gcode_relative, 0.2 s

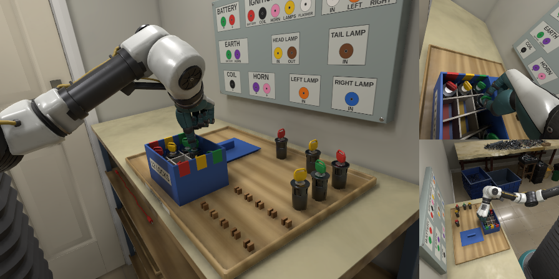R 569 -321 950, 8 10 -99, 59 80 12, 0, tips 16 38 124, 19 53 126, 6 45 63, -10 43 56, -22 42 51. Base. Camera 318 -825 1163, 47 81 -35, 84 -54 -11

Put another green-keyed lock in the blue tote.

G91 G1 X-0.1 Y0.0 Z-1.0
